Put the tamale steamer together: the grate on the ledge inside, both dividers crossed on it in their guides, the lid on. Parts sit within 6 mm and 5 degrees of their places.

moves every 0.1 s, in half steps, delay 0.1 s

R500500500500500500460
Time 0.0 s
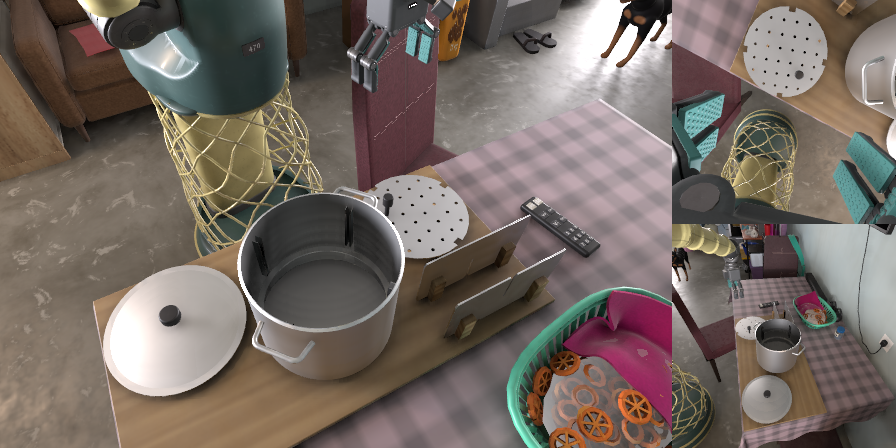C553 R525607409500600500422500437112e416502417

R501508496500508500460
R501520492500520500460
R502532488500528500460
R502540486500534500474
R503550484500536500500
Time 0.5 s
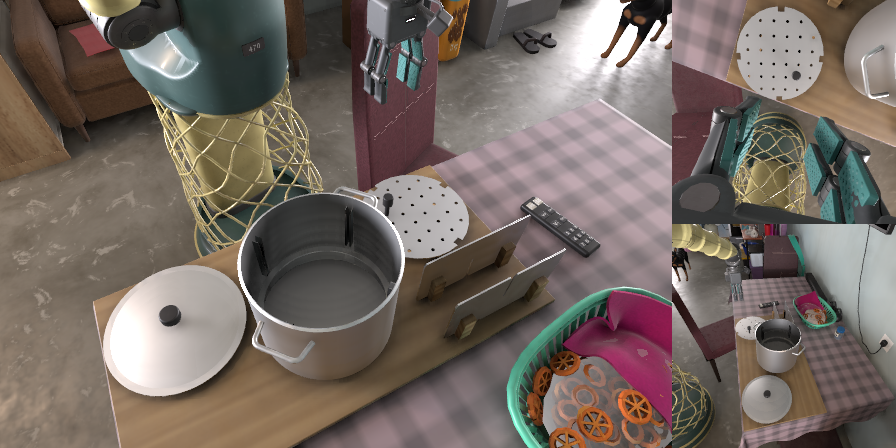C553 R526614406500600500411500454048e420501419

R504556482500536500500e534506505
R502570480500536500500e540512501
R504584476500534500500e549516499
R503596478498530499500e556524495
R505600478498524499500
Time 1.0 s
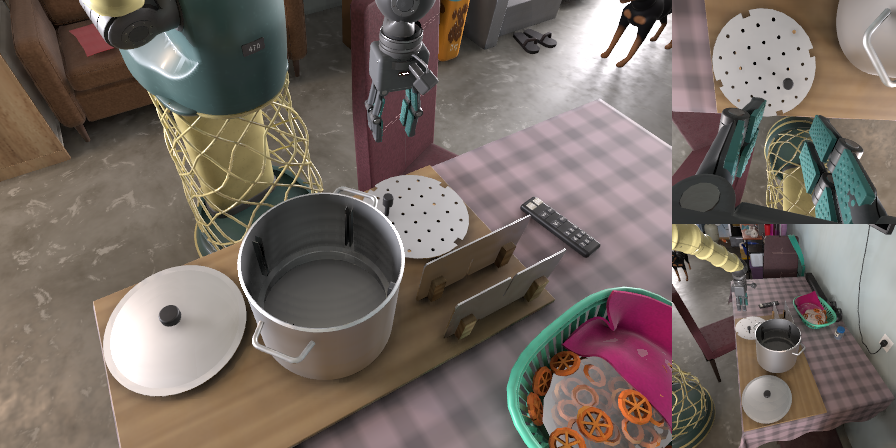C553 R527631401500600500402500482048e429504420

R502602480501520498500
R502598482501518498500
R501580485498514499500
R501554492498508499500e533522490
R501530496498504499500e514514490
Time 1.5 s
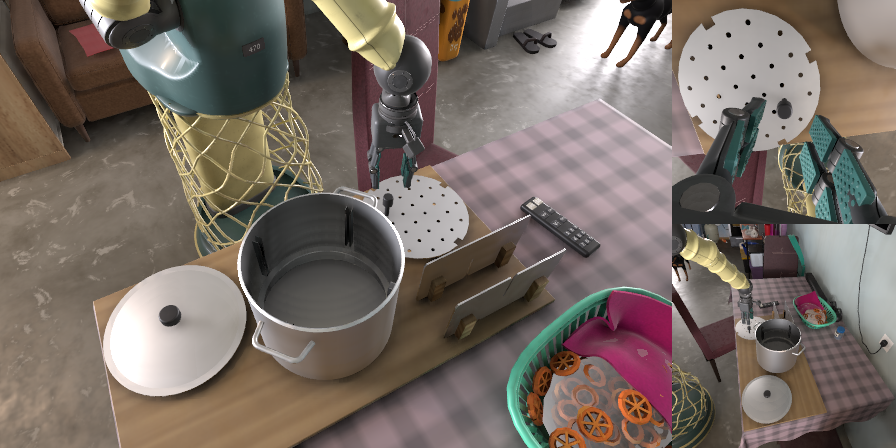C553 R527656396500600500400500498048e444512416

Re506506496
hold
hold
hold
hold
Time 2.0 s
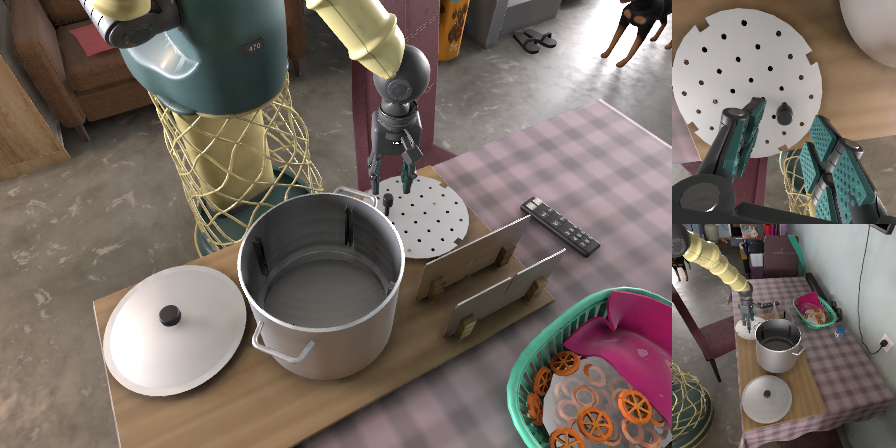C553 R527659396500600499400500499048e446514415

R498522499
R500542500
R500556500
R500554500
R497544501
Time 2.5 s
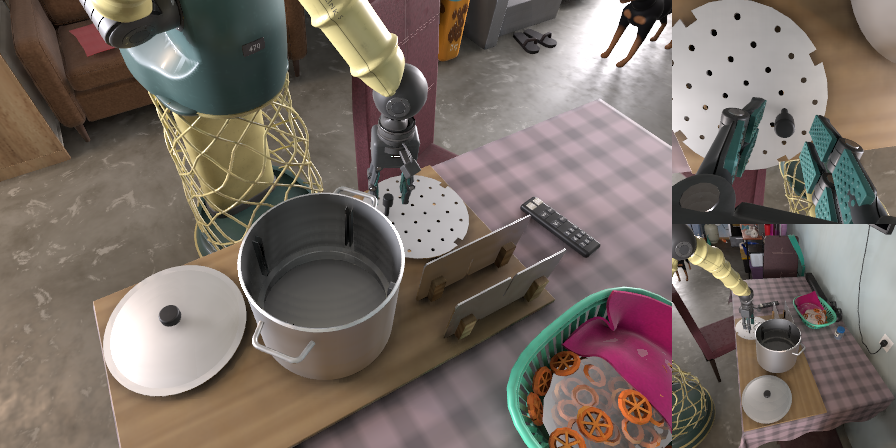C553 R527669396500600500400500499048e452519413

R500530500
R500516500
hold
hold
R499498502500500500460
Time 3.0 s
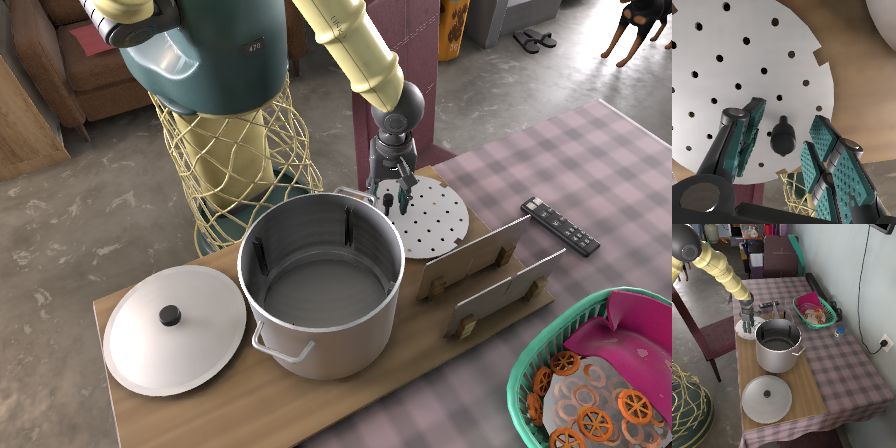C553 R527674396500600500400500499048e455521413

R501500503502500501460
R502500501500500500460
R500500500500500500480
hold
hold
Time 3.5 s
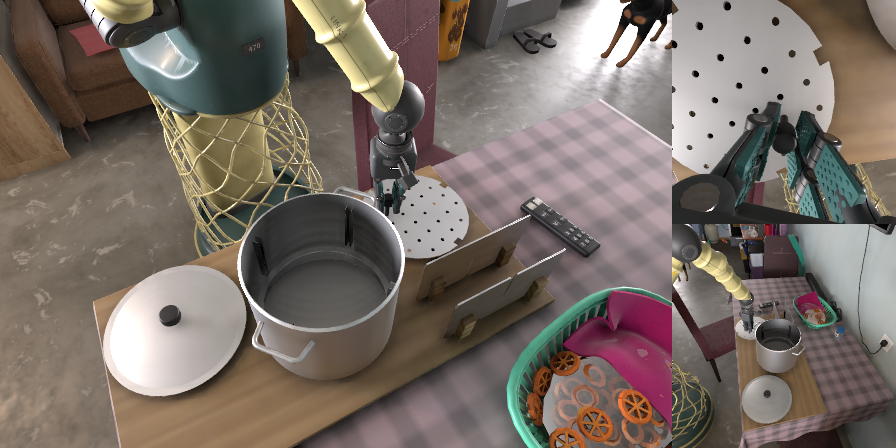C553 R527673396500600500400500499019e455521413

R500478500500498500500
R501456498500494500500
R501432492501482498500e451476490
R501422485501472498500e435478479
R502414480501466498500e434480476
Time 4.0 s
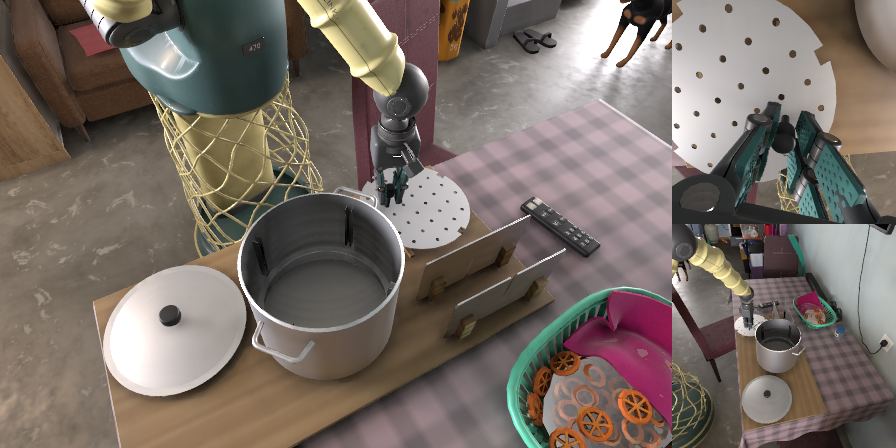C553 R527663395500600500401500490019e449518413

R505414478500462500500e438484477
R508414482501462498500e442488477
R508416482501462498500e446490478
R508416482501464498500e452494480
R509418484500464500500e456498481
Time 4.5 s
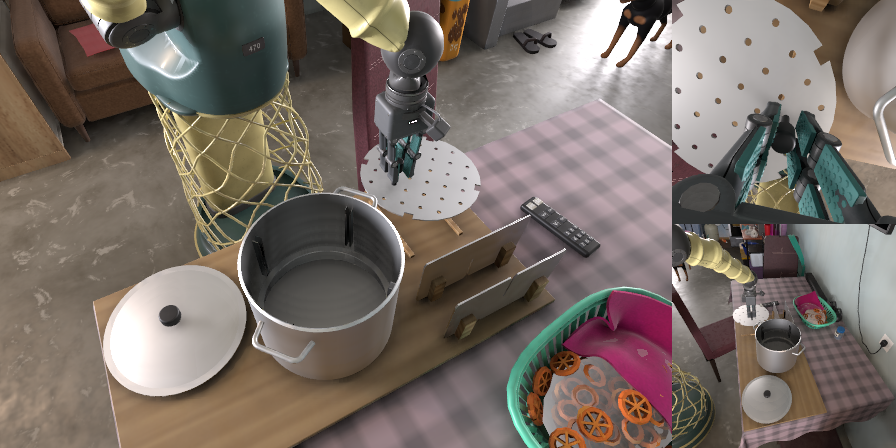C553 R529641389500600500410500456019e434514407

R510420482501462498500
R507424479501462498500
R499436470501464498500
R492452461501464498500
R482470452500462500500
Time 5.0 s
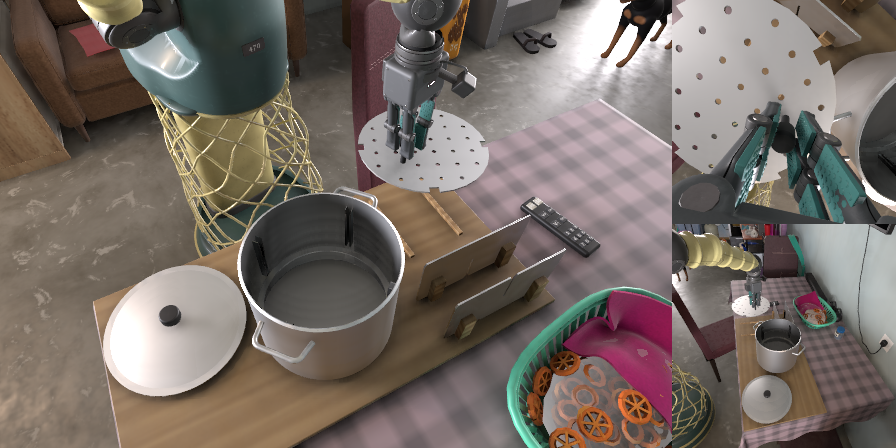C553 R530622383500600500431500428019e423514402

R473484441500464500500e458526456
R466492436501464498500e453532451
R463498433501464498500e452532453
R461500432501462498500e455532458
R463500433500462500500e458534461
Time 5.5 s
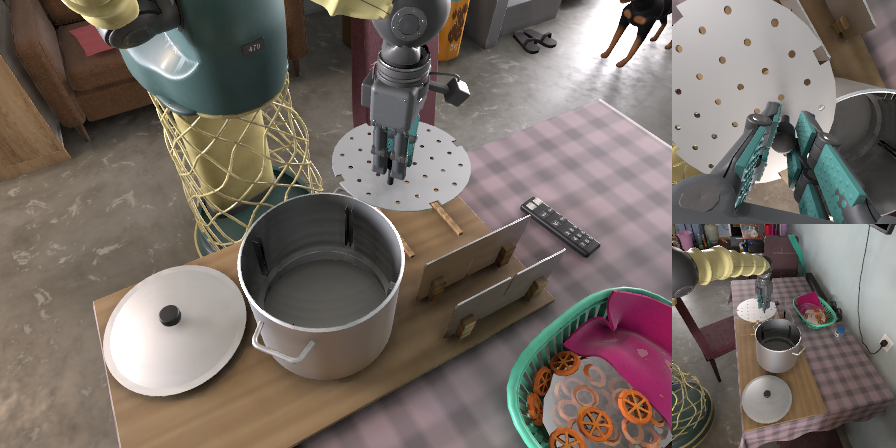C553 R521619364500600500464500407019e409522388

R464500436500464500500e460534462
R466498436501464498500
R464500437501464498500
R463500439500464500500
R464498442500462500500
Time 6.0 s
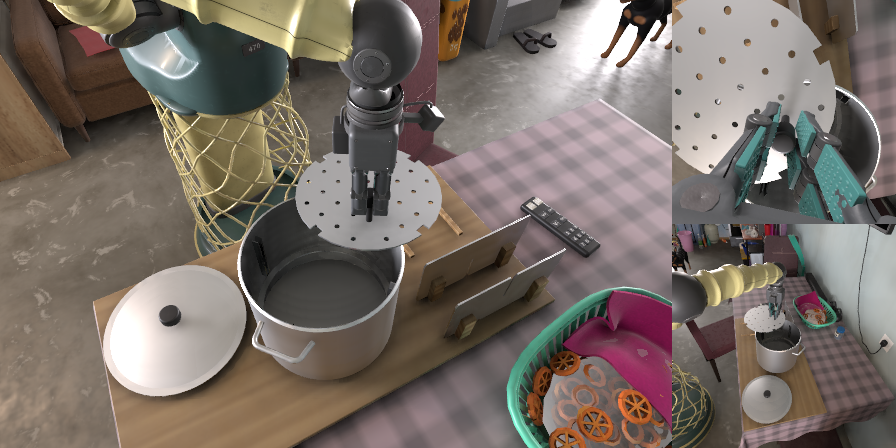C553 R512619348501600500495500400019e401529380

R464498442500462500500e467534472
R464500444500464500500e466534474
R467500447500466500500e470530477
R473498460500472500500
R482498473500482500500
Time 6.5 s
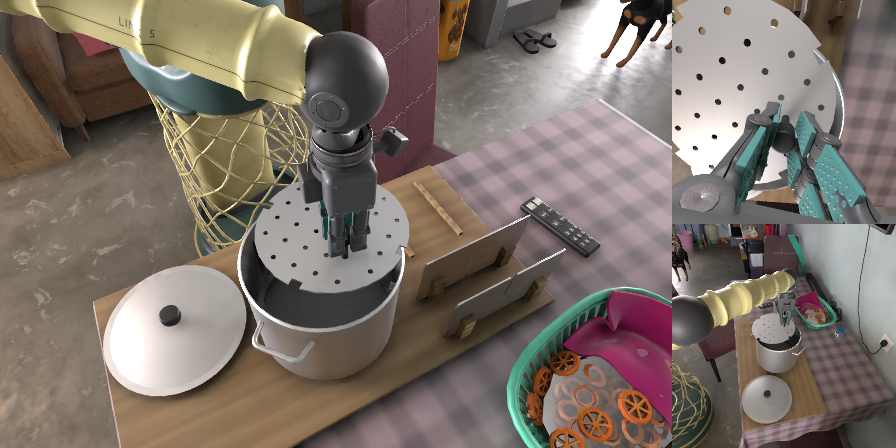C553 R502620333500600500529500404019e392538374

R491496489500490500500
hold
hold
hold
hold
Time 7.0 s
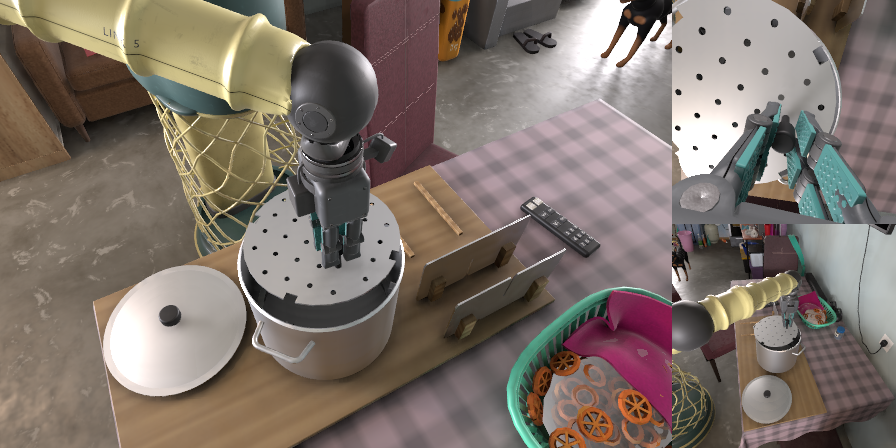C553 R501620330501600500535499406019e390539372

hold
R501496503502500501500
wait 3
R499500497504502501500
R499504491506504502500
R497508482505504504500
R496510480505504504500
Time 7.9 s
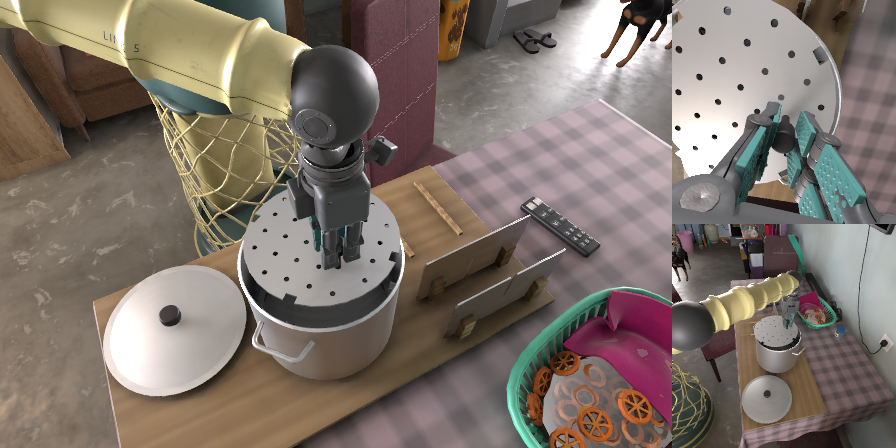C553 R500620329500600502534502406019e391540372

R498510487506504502500
R498508493
R499512497
R500516500
R501520503
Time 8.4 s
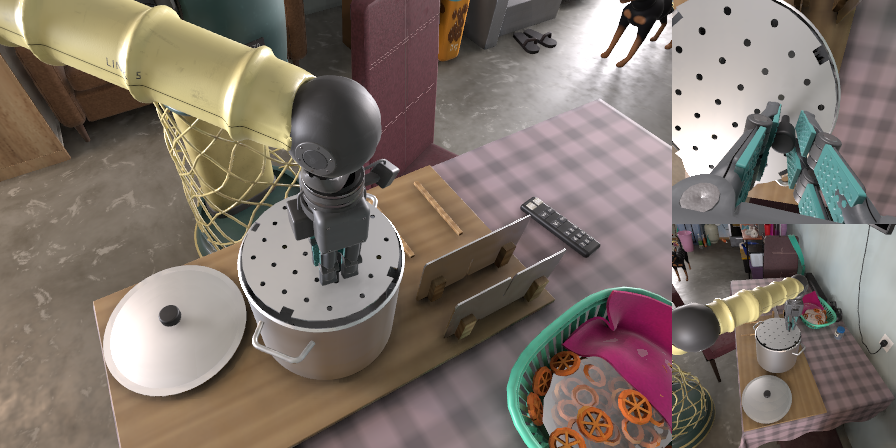C553 R500624326499600505532505405019e393543370

R501524503
R499526502
R500526500e501516490
R500528500502500501500e501518490
R501534503e505516491
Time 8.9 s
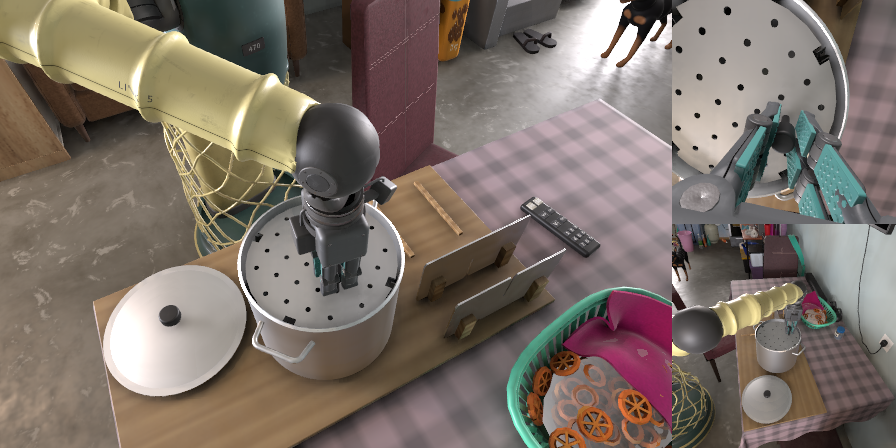C553 R500631326498600504532505405019e393545369

R501546503e505518491
R501554503e506520489
R499564502e509524486
R499572502e509528486
R499570502e511528487
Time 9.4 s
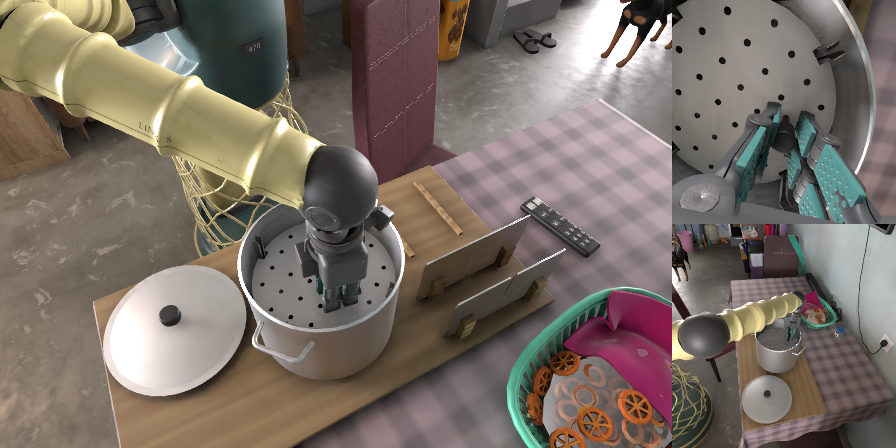C553 R500645326498600505532505405019e395550366

R500562500e511528487
R499548502e508522490
R501536503e507518492
R501522503
R501512503
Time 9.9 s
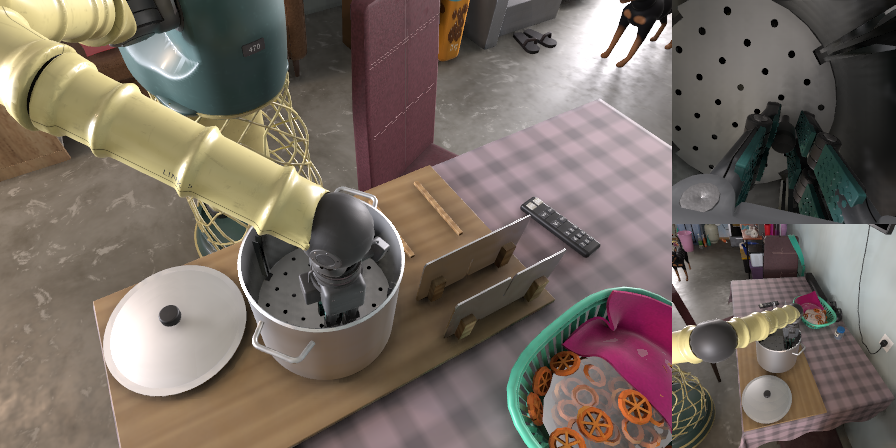C553 R500662326498600505532505405019e398558362

R499504502
R499500502
hold
hold
R499500502500500500521
hold
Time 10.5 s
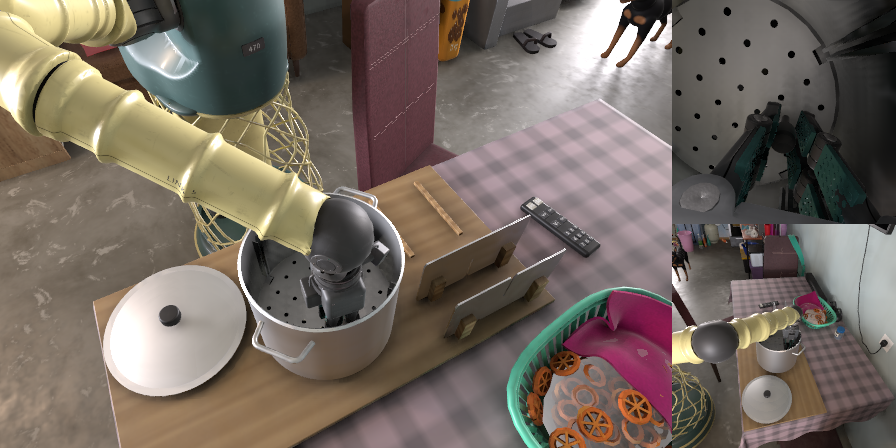C553 R500663326499600505532505405019e398558362

hold
hold
hold
hold
R502488501
R502468501498500499500
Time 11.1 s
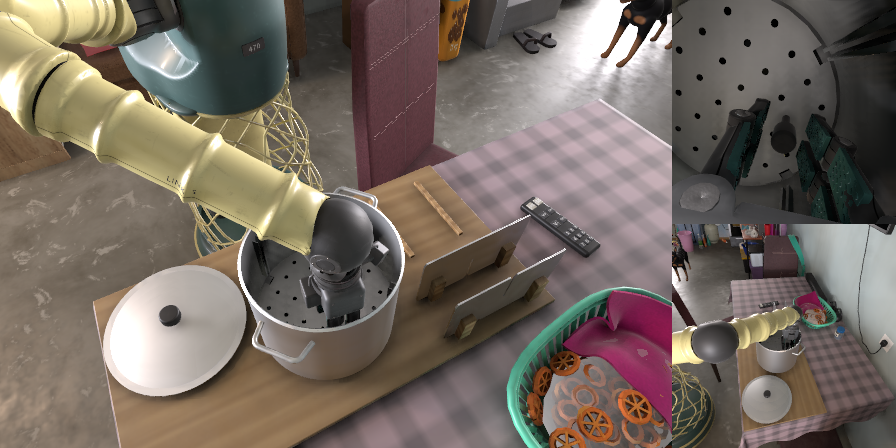C553 R500663326498600505532505405040e398558362

R500440500
R499412502496500499500e482464517
R504396501496500499506e482458522
R506390502496500501500e488456523
R525402506496498501500e508462521
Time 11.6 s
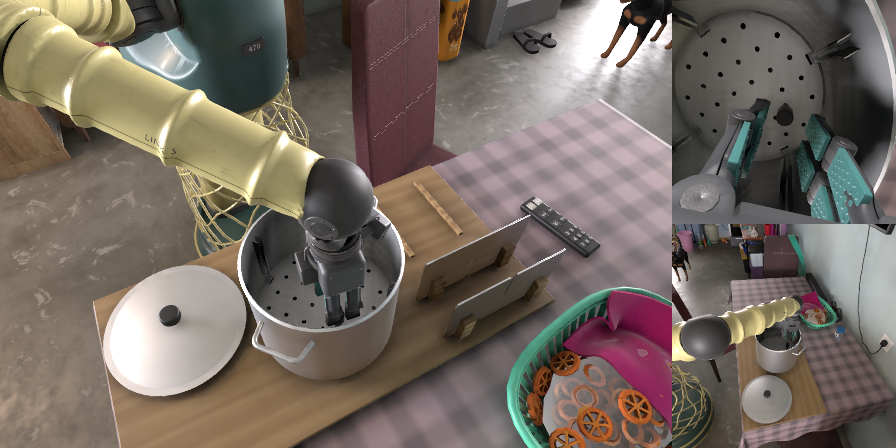C553 R500645326500600502532502405041e394550366

R555420512496496499500e540470520
R585450518498494499500e571486515
R602478523499492502500e592500509
R609500526500492500500e601512506
R610508524500494500500e600516510
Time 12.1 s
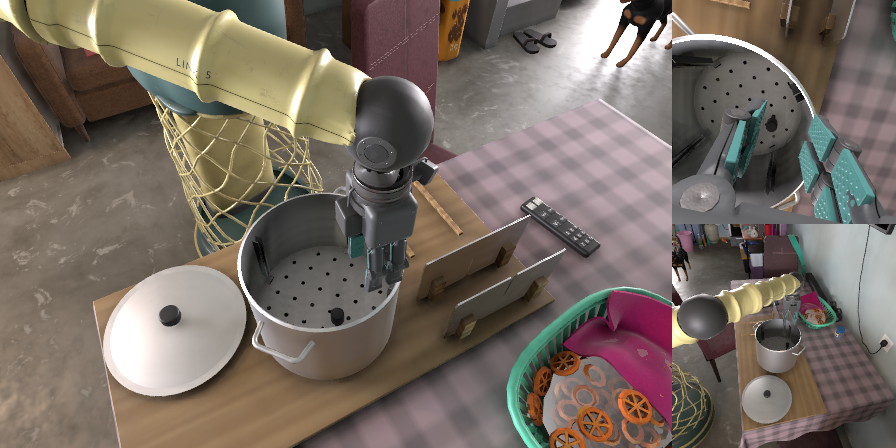C553 R516627329500600500536500407046e407544371

R608516523500494500500e599524512
R608522525500494500500e599530514
R606530524499494497500
R602536523499496497500
R600540523498496499500
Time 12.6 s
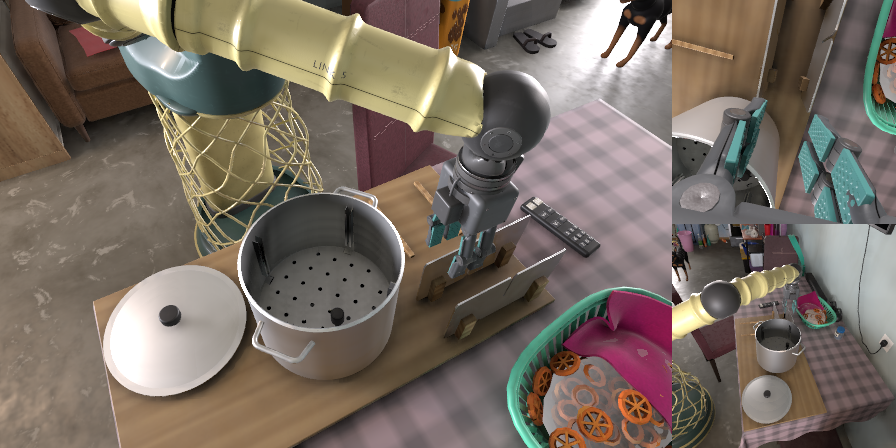C553 R545632336499600500541501409046e434551374

R603542521
R600544523499498497500e593556524
R594542521499496497500e587562524
R577536515
R557526513
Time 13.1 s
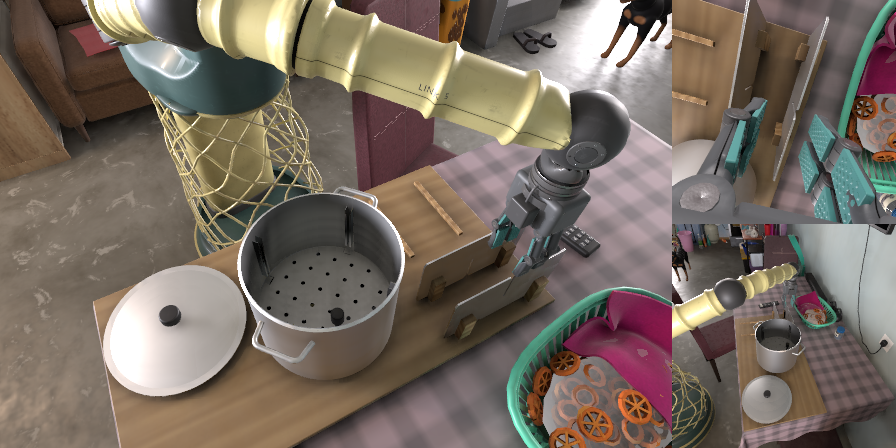C553 R572643342499600500544501410046e461565382

R533514509
R512506502
R501500498
hold
hold
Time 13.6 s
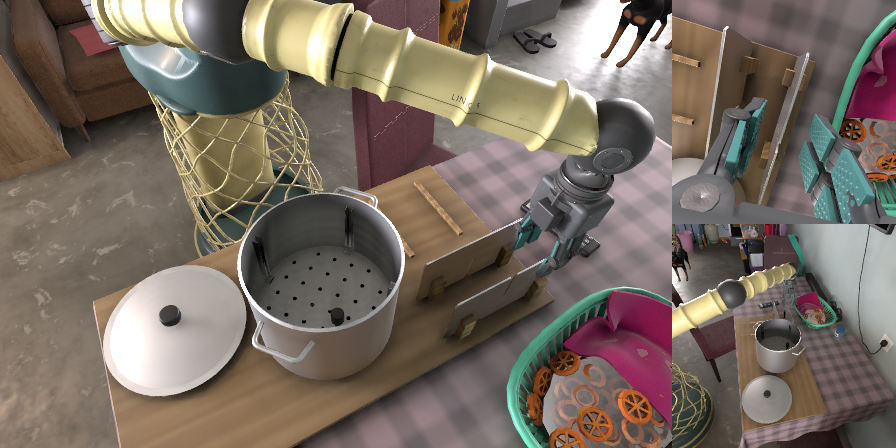C553 R580646344500600500544500410046e469571385

R501520498
R499542496
R499556496
R499554497
R499544502
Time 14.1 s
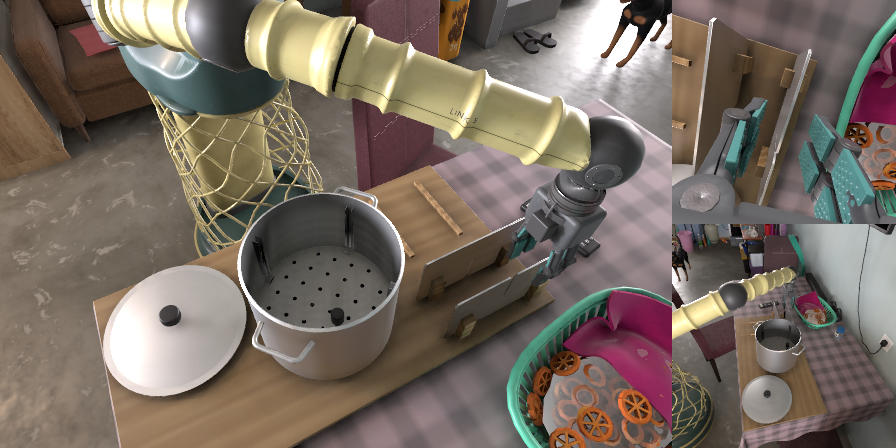C553 R580654343500600500544500410046e470574384

R501530503
R500516500
hold
hold
R499498502500500500460
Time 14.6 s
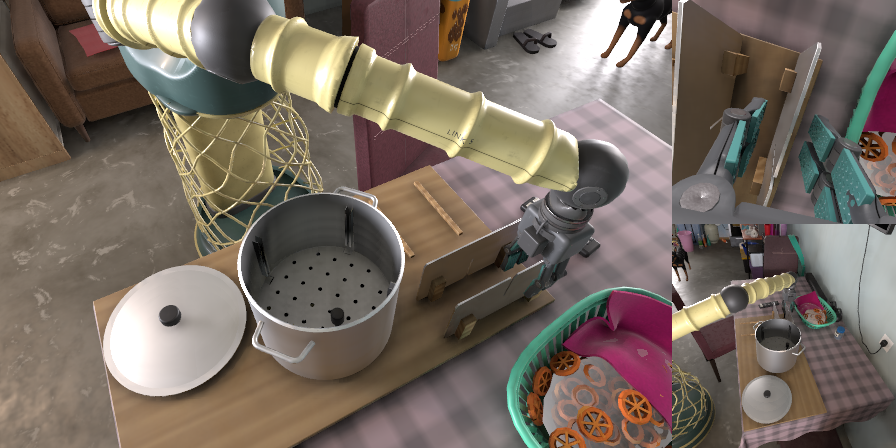C553 R580661343500600500544500410046e470577384

R499500502500500500460
R500500500500500500460
hold
hold
hold
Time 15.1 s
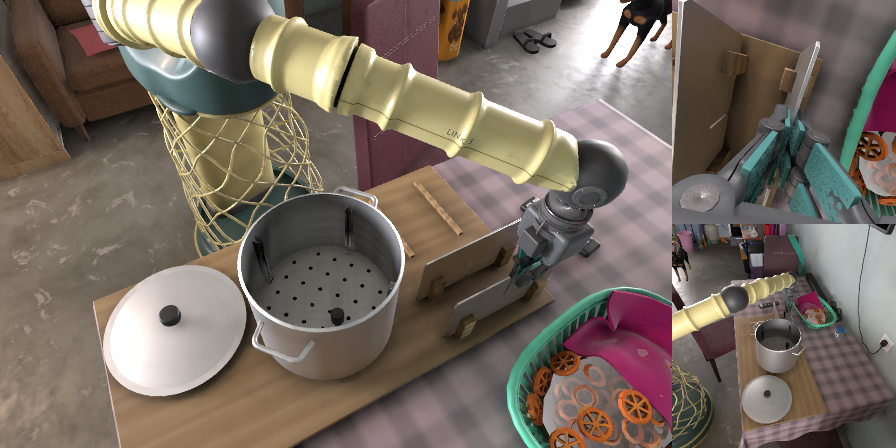C553 R580661343500600500544500410003e470577384

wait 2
R499482502e495498496
R499460502
R500432500
R500410500
R501400503
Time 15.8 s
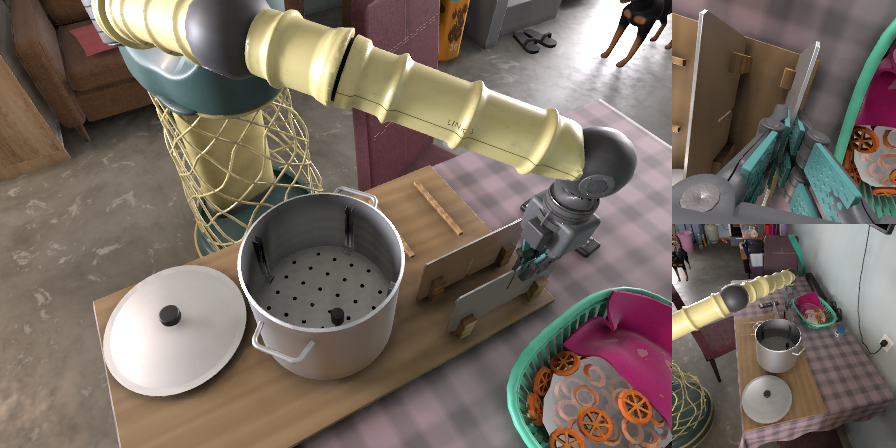C553 R580651343500600500544500410003e469572385

R499400502
R498400499e499468515
R498398499500498500500
R489400503500496500500
R475404504499494502500
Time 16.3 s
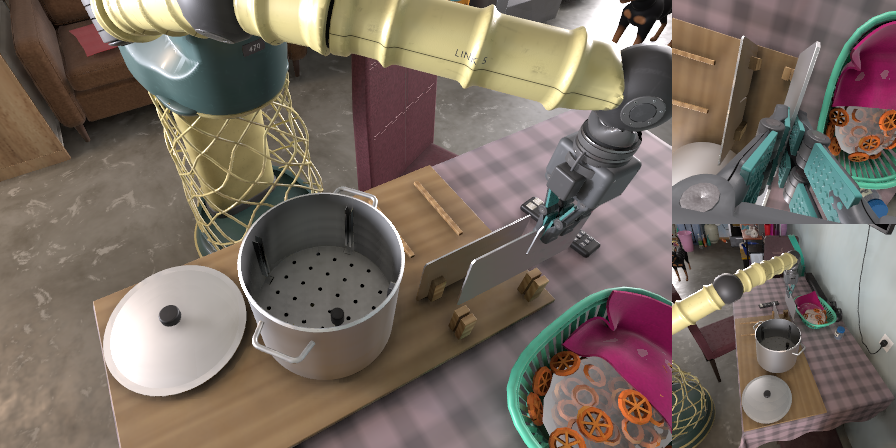C553 R580627343500600500545500411003e468564388

R452414505499488502500
R429430504500482500500e423440477
R410454504502478501500e397444466
R399474507502476501500e390450464
R396490508502474501500e385460466
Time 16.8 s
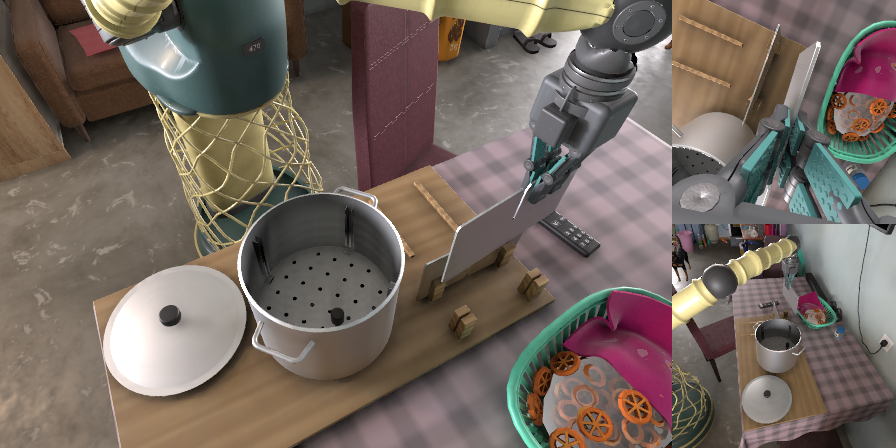C553 R565607344500600499556499417003e452548385

R394496507501474503500e386470469
R392500507501474503500
R392500507502474501500
R392500507502474501500
R392500507499474502500e391494481
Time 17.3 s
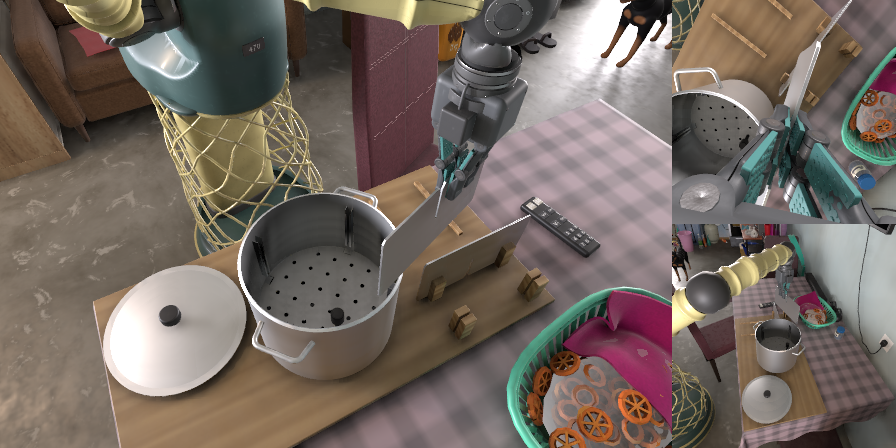C553 R537606346501600500574499433003e421539377

R392500507499474502500
R392502507501474503500
R399500505501476503500
R410500506501478503500
R433500505501484503500e431514492
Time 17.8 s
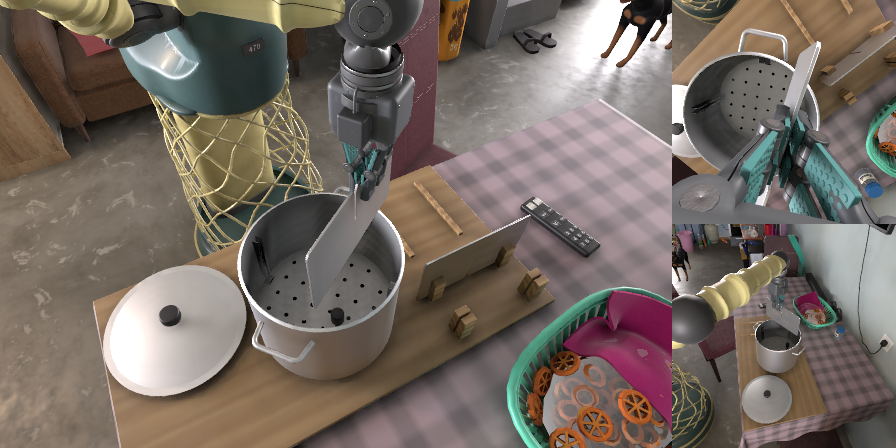C553 R509606347501600499588499452003e392539373

R457500503500490500500e454514493
R478502501500494500500
hold
R502498501499500502500
R502498501
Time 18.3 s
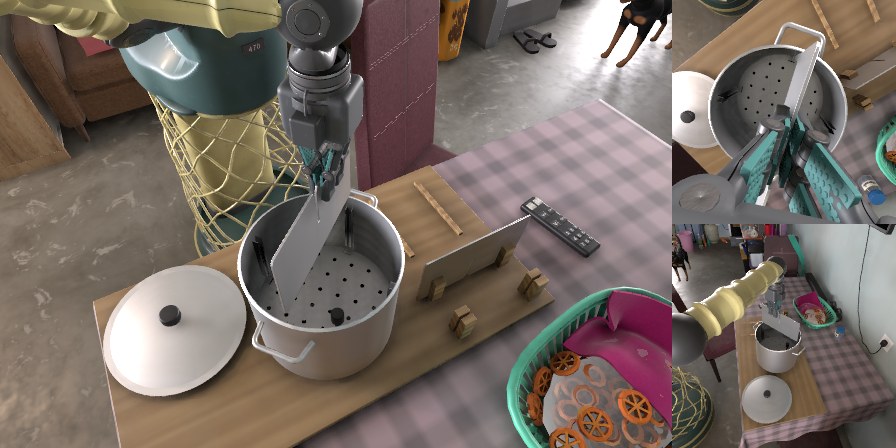C553 R498607347500600500592500460003e380541372

hold
R499502502
R501506504501502503500
R503512505
R503516503
